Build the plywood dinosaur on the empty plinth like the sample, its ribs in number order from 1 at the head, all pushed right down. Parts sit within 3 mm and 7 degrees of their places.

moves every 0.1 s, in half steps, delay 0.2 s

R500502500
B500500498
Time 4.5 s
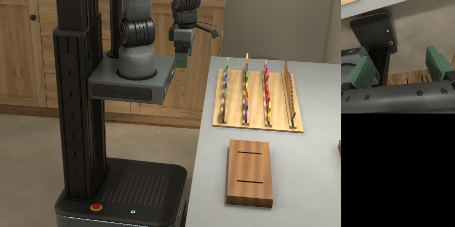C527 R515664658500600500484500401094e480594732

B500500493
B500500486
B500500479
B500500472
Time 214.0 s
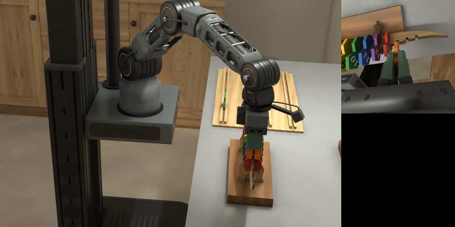C527 R557681554501600500488500401006e511618624

R500532500
R500532500
R500528500
R500522500
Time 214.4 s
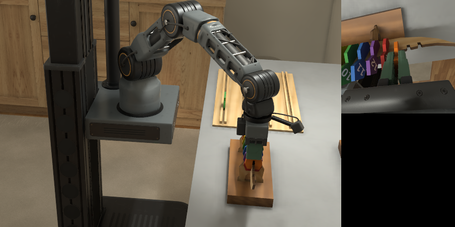C527 R558689554501600500488500401006e512619623

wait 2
R500504500
hold
R500504500500500500510
R500504500500500500504
hold
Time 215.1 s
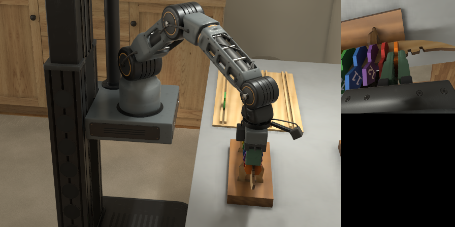C527 R558692554501600500488500401006e513620622

hold
hold
hold
R500502500
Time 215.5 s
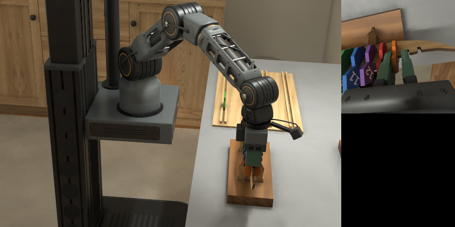C527 R558692554501600500488500401014e513620622

R500494500
R503484500500500503500
R503478500
R503480500500502503500
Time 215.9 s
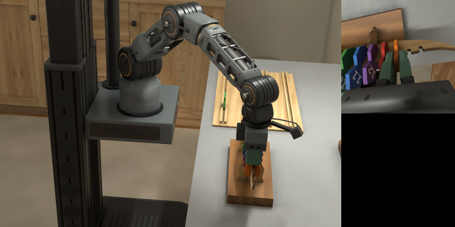C527 R558690554500600500488500401010e513620623

R503488500
R501498502500500500500
hold
R500502500500500500490
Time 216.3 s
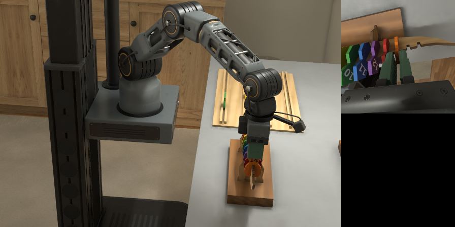C527 R559687554499600500487500401010e513620623

hold
R500502500
hold
hold
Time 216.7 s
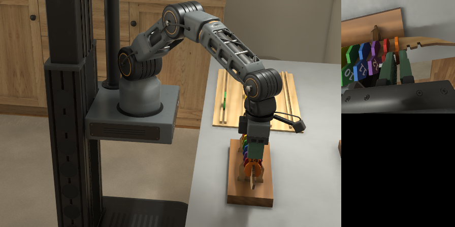C527 R559687554499600500487500401010e513620623

hold
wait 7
R500502500500498500500
hold
hold
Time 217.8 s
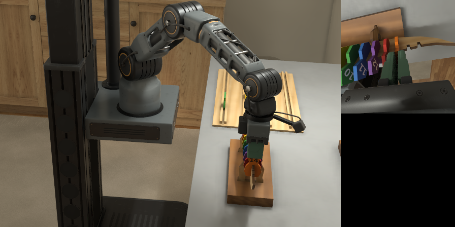C527 R558687554499600500488500401005e513620623

R500504500500500500510
R500504500500500500504
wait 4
R500500500
R500486500
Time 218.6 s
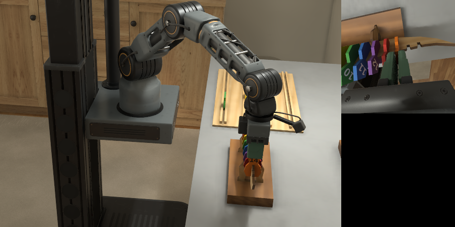C527 R558687554499600500488500401009e513620623

R500468503
R501448519500506500500
R504438539500512500500
R505452568500520500500
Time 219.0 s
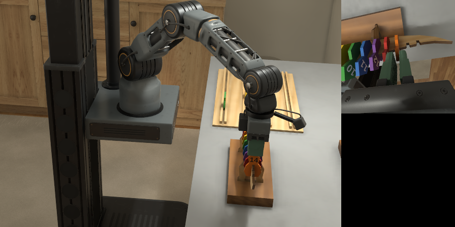C527 R558684554499600500488500401009e512619623

R508474588500526500517
R508488586500526500500
R507492574500524500500
R507498577503524500500
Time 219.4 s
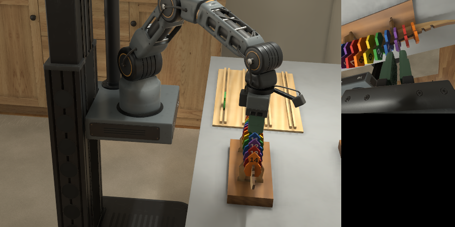C527 R560673568499600500474499403009e509609634

R509500590503522500500
R510502592500522500500
R509504587500524500500
R507506577500524500500
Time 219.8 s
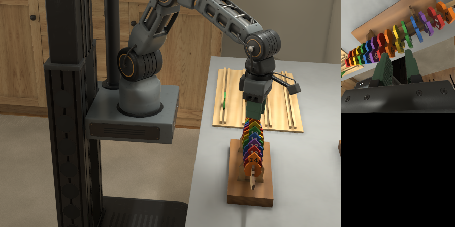C527 R561672586499600500458500409026e506602645

R506508570500522500500
R507514574502524499500
R510522585502528499500
R510526595502528499500
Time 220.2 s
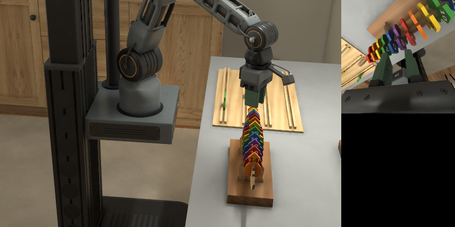C527 R563673605499600499440499420026e501597656

R509528600501528502500
R510528602501528502500
R510530602502530499500
R510530602502530499500
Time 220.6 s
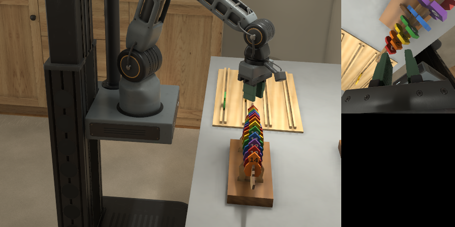C527 R565678623499600500426499432026e498596662

R510530602502530499500
R511530603500532500500
R510528605500532500500
R510528602503530500500
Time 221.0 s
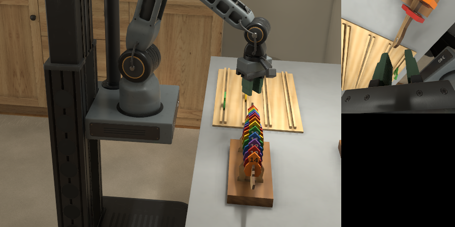C527 R568685648500600500412500453026e497595668

R510530602503530500500
R511532603502532499500
R511530603502532499500
R511530603502530499500
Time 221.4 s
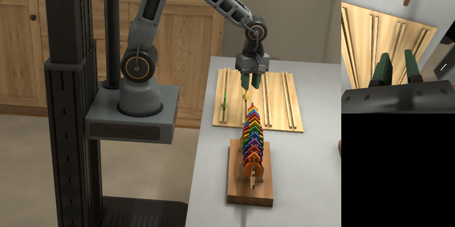C527 R569690667499600500404499472026e499595671

R511530603500530500500
R512528601501530502500
R511526593503528500500
R508522571502522499500
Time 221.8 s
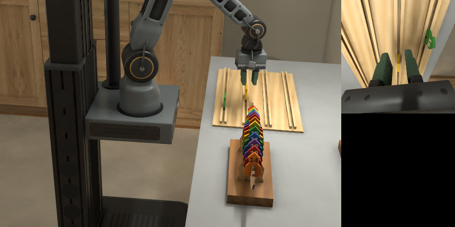C527 R572696692499600499400499498026e507598679

R506514545502514499500
R504508522
R502504506
hold
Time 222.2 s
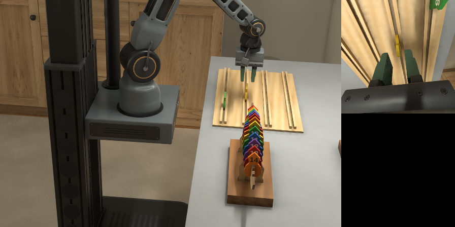C527 R573700705500600500401500511026e510600683

hold
R500510497500500500489
R499518496
R499530496
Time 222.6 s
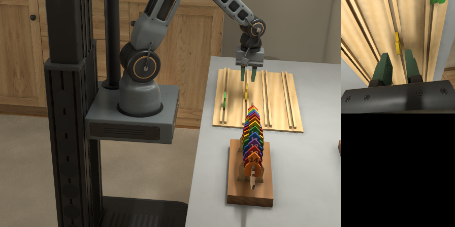C527 R573700706500600500401500512026e510600683

R499534498
R500532500
R500522500
R500512500
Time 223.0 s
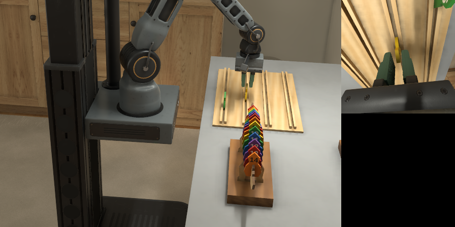C527 R573707705500600500401500512015e514601684

R500506500
hold
R500502500500500500485
hold
hold
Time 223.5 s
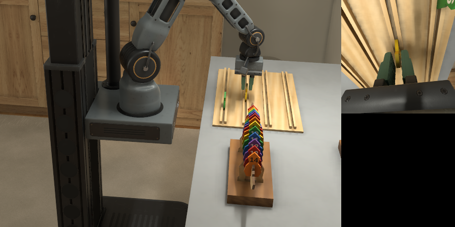C527 R573708705500600500401500512015e515602684

hold
hold
hold
R500500500
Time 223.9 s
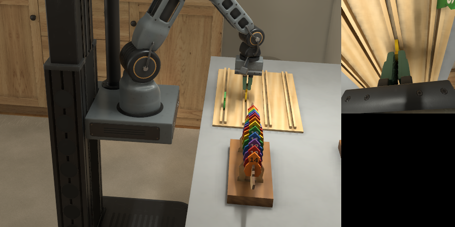C527 R573708705500600500401500512006e515602684

R500486500
R500464500
R499434498
R499412496500498500500
R494412472500492500500
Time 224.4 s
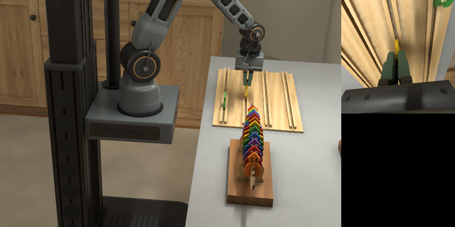C527 R573702705500600500401500512006e512601684

R491426444500484500500
R489448417498478501500
R485466402498472501500
R485476395498470501500
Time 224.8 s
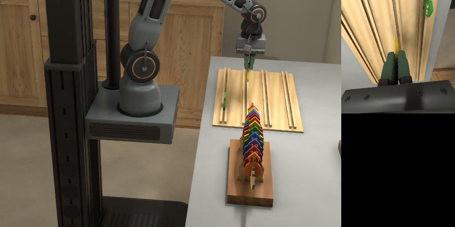C527 R572684697500600501400500503006e501596678

R485476392500468500500
R484476393500468500500
R484476393498470501500
R485476392497470500500
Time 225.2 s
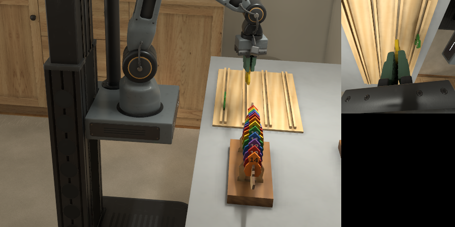C527 R568677672500600501402500478006e491594672

R486476393497468500500
R484476393498468501500
R484476393498470501500
R485476392498470501500
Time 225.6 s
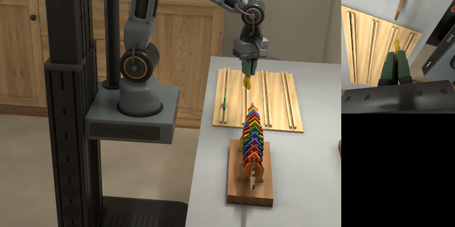C527 R564671649500600501410500456006e488593670

R485476392498468501500
R485478392498470501500
R485478392499472498500
R485476392499470498500
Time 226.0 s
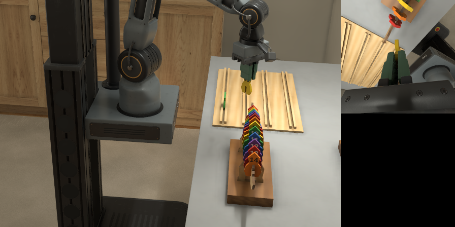C527 R561666629499600501421500439006e490593667

R484478393498468501500
R485484395498468501500
R486488393498468501500
R484494390498470501500
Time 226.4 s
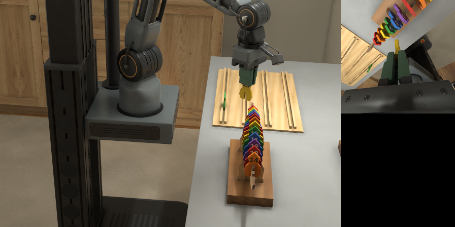C527 R557660603499600501439500421006e495596658

R485502392500472500500
R486508399499472498500
R488512409497472500500
R488516412498472501500
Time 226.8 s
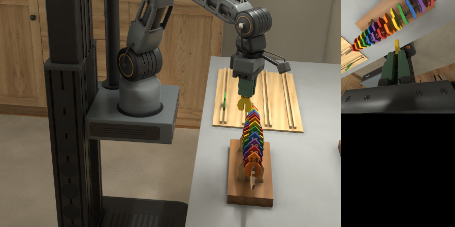C527 R554659581500600501457501410006e501601646

R488524412498472501500
R488532405499472498500
R487534408499476498500
R488528427500482500500
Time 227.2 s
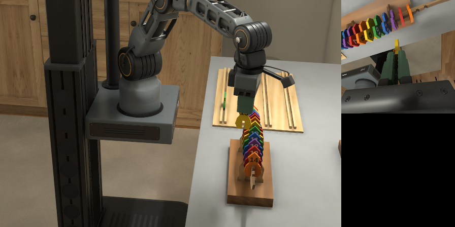C527 R551662564499600500475500403006e505606636

R493518453498488501500
R499510478
R501506494500498500500
hold
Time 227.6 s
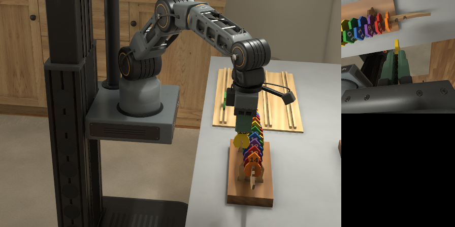C527 R549666550499600500487500401006e507616624

hold
R512514499
R525528497
R536546496500498500500
